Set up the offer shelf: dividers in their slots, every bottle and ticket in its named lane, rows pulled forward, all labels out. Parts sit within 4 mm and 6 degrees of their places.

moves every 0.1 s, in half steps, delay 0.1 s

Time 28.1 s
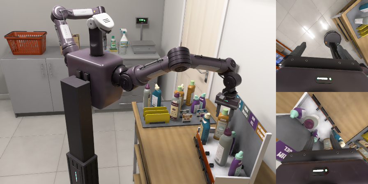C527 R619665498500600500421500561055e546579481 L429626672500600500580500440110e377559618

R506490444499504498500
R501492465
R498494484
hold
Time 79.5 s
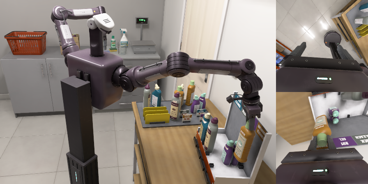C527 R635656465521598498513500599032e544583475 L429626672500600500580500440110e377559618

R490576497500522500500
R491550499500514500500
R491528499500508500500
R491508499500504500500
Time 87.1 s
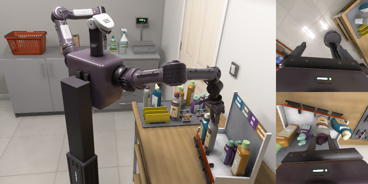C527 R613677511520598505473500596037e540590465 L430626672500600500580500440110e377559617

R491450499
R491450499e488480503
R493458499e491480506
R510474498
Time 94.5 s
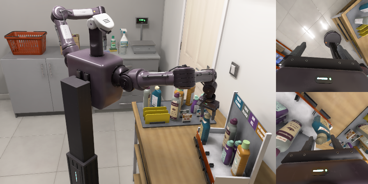C527 R612688538515598515431500572061e553598475 L429626672500600500580500440110e377559617

hold
R495498498
hold
hold
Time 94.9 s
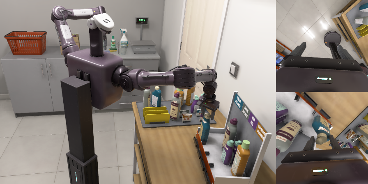C527 R612688538515598515431499572045e553598475 L430626672500600500580500440110e377559617

hold
R497494499
R497484497
R495470498
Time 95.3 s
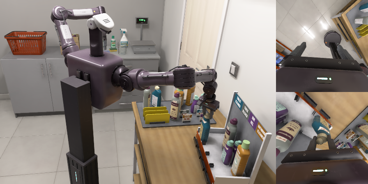C527 R612688538514598515431499572035e553598475 L430626672500600500580500440110e377559617

R493456499e493476503
R489448500e491474504
R488450498e490478502
R493460499
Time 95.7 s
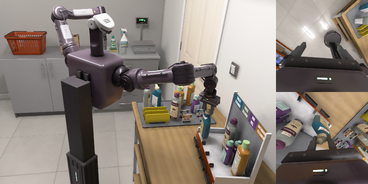C527 R611679538514598515431499572035e551594475 L430626672500600500580500440110e377559617

R511472496
R532486494
R555502493
R569512496
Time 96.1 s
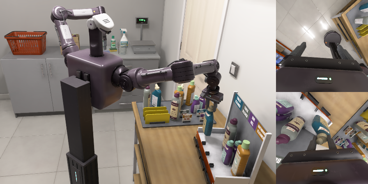C527 R616675537514598515431499572035e551591477 L429626672500600500580500440110e377560617

R573514499499502498500
R561510502
R538506504
R518500502
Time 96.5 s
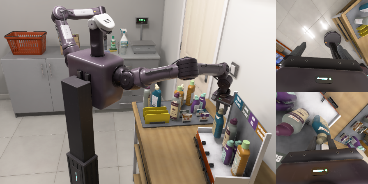C527 R631679537514598514431499573035e557592487 L430626672500600500580500440110e377560617

hold
R495494498
hold
R497496499
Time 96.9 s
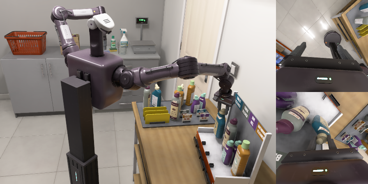C527 R633679538515598514431500573035e558592490 L429626672500600500580500440110e377560617

hold
hold
R499502498
R504510499502500499500
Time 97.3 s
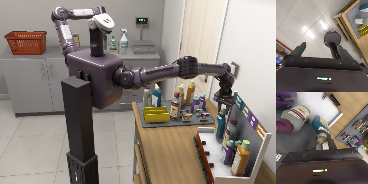C527 R633680538515598514431500573035e558592490 L430626672500600500580500440110e377560617

R506518498503498501500
R506520498503498501500
R504520499
R499516498
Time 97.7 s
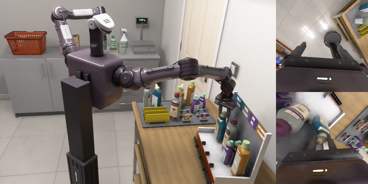C527 R636685538514598516431498572035e560594492 L430626672500600500580500440110e377560617

R496512500
R494506500
hold
hold
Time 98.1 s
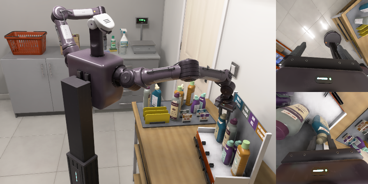C527 R636688538514598516431498572035e561596492 L430626672500600500580500440110e377560617

R496500500501500502500
hold
hold
R496496500500500500500
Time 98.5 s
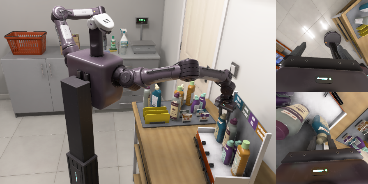C527 R636688538514598516431498572035e561596493 L430626672500600500580500440110e377560617

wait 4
R496494500
hold
hold
R496494500500500500514
R496496500
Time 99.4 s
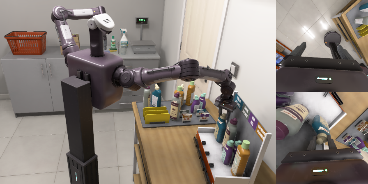C527 R636688538514598516431498572035e561596493 L430626672500600500580500440110e377560617

hold
hold
hold
hold
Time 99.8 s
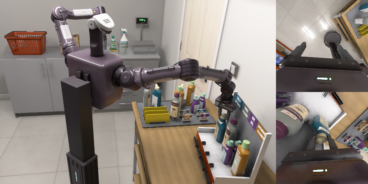C527 R636688538514598516431498572047e561596493 L430626672500600500580500440110e377560617

hold
R497492497
R495482498
R495464498
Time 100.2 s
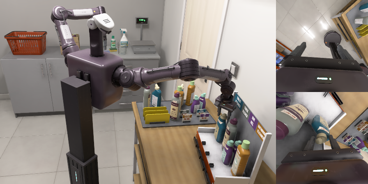C527 R636687538514598516431498572049e561596493 L430626672500600500580500440110e377560617

R495450498
R493446499
R490450497498498501500
R482464492495490504500
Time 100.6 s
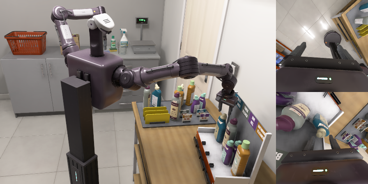C527 R636678538514598516431498572049e559592492 L430626672500600500580500440110e377560617

R471484486493484505500
R460502480491476506500
R447510474491468506500
R442514474491466506500
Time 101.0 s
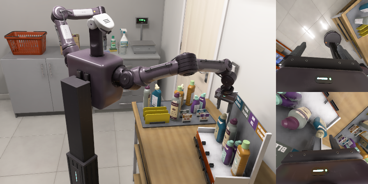C527 R630674535509599513422499563049e557588492 L430626672500600500580500440110e377560617

R444516477493464505500
R446520478493464503500
R448524482493464503500
R448526484493464503500
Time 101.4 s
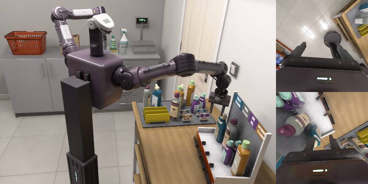C527 R619678530503600509408499540049e554587486 L429625672500600500580500440110e377560617

R450524483492464501500
R452524482494464500500e489488494
R450524481494464500500
R450524481494466500500
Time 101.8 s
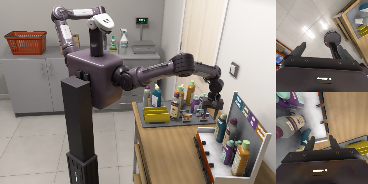C527 R609685526500600504401499513049e551586483 L430626672500600500580500440110e377560617

R450526483494464500500
R452526482493464499500
R453524484493464499500
R453524484493464499500
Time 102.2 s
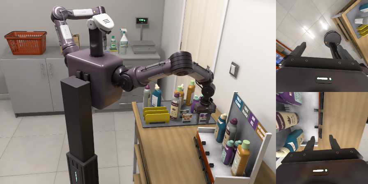C527 R598691523500600498401499485049e548583480 L429626672500600500580500440110e377560617

R453526484495464498500
R453526484495464498500
R454524482495464498500
R452524482494464496500
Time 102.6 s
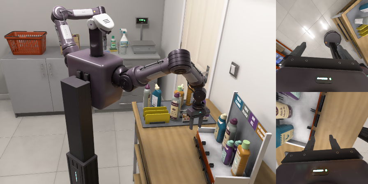C527 R589697519502600494409500459049e546581479 L430626672500600500580500440110e377560617

R453524484494464496500e494486507
R455524484496464495500
R455524484496466495500
R457522485496466495500
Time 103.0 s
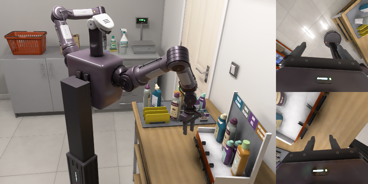C527 R579703516507599491424500435049e544578480 L429626672500600500580500440110e377560617

R460522486497468497500
R468516489497476497500
R479510491499486496500
R489504494499492498500
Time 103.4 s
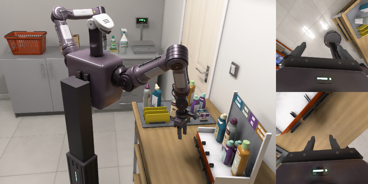C527 R571707513512599491441500419049e543577480 L429626672500600500580500440110e377560617

R495500498
hold
hold
hold
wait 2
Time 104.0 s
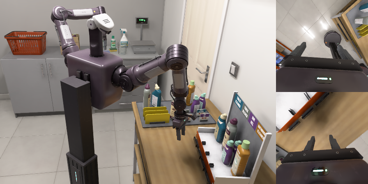C527 R570708512513599491444500417049e543577480 L429626672500600500580500440110e377560617

R499500496
hold
hold
hold
B500501504
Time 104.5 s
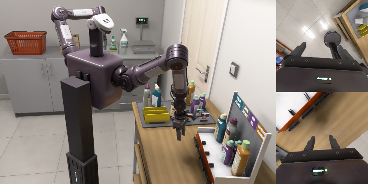C527 R570708512513599491444500417049e543577480 L429626672500600500580500440110e377560617

B500504515
B501508529
B501512542
B501515554
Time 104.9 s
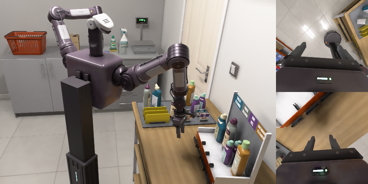C527 R570709521514599492449500414049e544577486 L420625672500600500583500445110e372560616

B500517563
R496496499 B500519569
B501520571
B501519571
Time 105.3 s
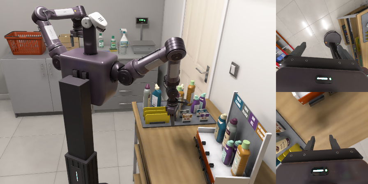C527 R563708553515599494467500406049e546577511 L386626672500600500593500462110e353560606

B500518569
B500517563
B501515554
B501512543
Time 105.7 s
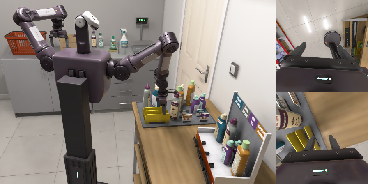C527 R551708582516599498487500401049e542577539 L353626663500600500598500482110e333560592

B500508531
B500504516
hold
hold
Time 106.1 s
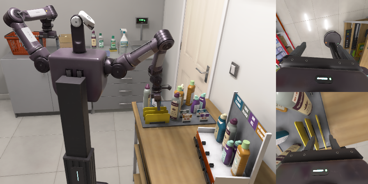C527 R543708593517599499495500400049e538577552 L340626658501600500599499490110e325560583

hold
hold
hold
hold
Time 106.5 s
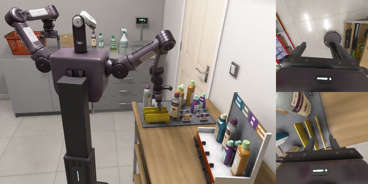C527 R545708592516599499494500400049e538577552 L343625658500600500599500489110e325560584

hold
hold
hold
hold
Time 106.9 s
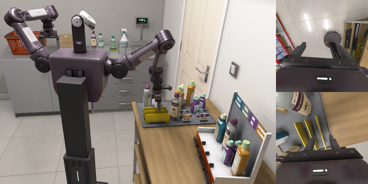C527 R544708593516599499494500400049e538577552 L342626658500600500599500489110e325560584

R496502497500498500470
R490504498500494498500
R482508497501488496500
R476512496501482496500
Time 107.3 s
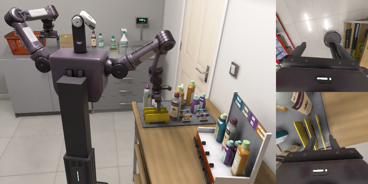C527 R543709593517598500497500400049e539578552 L342626658500600500599500489110e325560584

R472516496501480496500
R476514496501482496500
R482510497501486496500
R488506498500492498500
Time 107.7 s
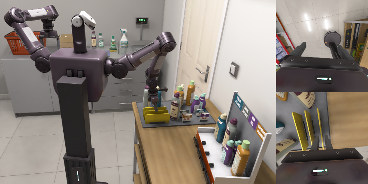C527 R538712592520598502511500401019e540580554 L342626658500600500599500489110e325560584

R492502497500496500500
hold
hold
hold
R498510498
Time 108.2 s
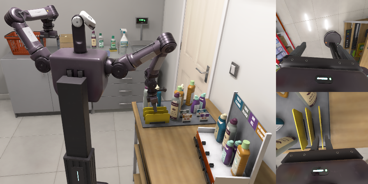C527 R537713592520598503514500401019e541581554 L342626658500600500599500489110e325560584

R498522500
R498536500
R500546500
R498546498500498500500
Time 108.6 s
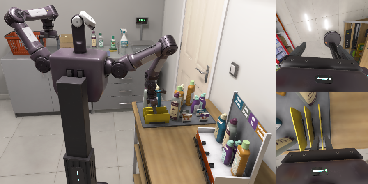C527 R537718592520598503514500401019e544586556 L342626658500600500599500489110e325560584

R498538498
R498530498
R496520497
R496510497
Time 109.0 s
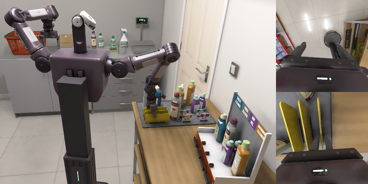C527 R537727592520598503515500401019e548596556 L342626658500600500599500489110e325560584

hold
hold
hold
R500498498500500500481
hold
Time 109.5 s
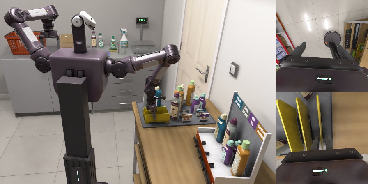C527 R537728592520598503515500401019e549598556 L342626658500600500599500489110e325560584

R498498498
hold
hold
hold
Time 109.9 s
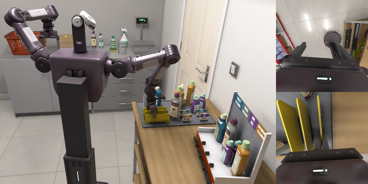C527 R537728593520598503515500401003e549598556 L342626658500600500599500489110e325560584

R498492498
R498478498
R501464494
R502456490
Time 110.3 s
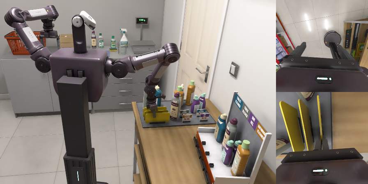C527 R537725593520598503515500401003e548596556 L342626658500600500599500489110e325560584

R510458475500502498500
R524470455
R539478433500504500500
R550482415500506500500
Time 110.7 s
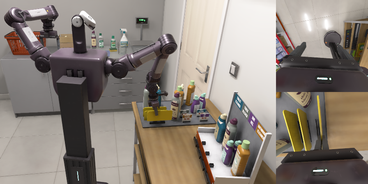C527 R541718586521598503514500401003e542583555 L342626658500600500599500489110e325560584

R554482405502506500500
R557480402500506500500
R556478404500506500500
R554478403500506500500e480478497
